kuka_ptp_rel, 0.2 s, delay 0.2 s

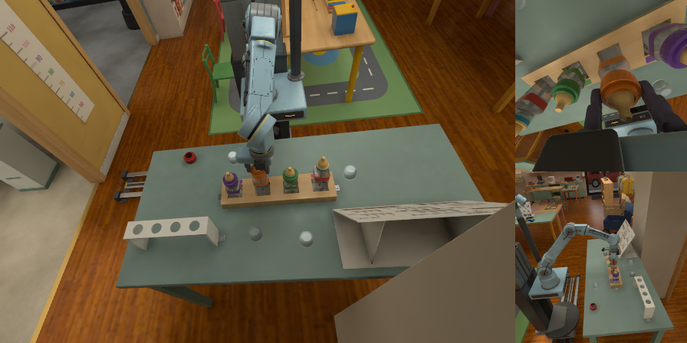R joints -14 38 -20 77 -9 79 -19, 644 21 162, 0 1 -100, -20 -98 -1, 49. Torso joints 498. Base. Camera 1086 75 806, -56 -10 -82, 2 99 -13

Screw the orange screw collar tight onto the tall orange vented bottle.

PTP_REL {A1 -1.76, A2 2.01, A3 -5.67, A4 -1.62, A5 3.78, A6 2.29, A7 18.77}
GRIP(43.1)
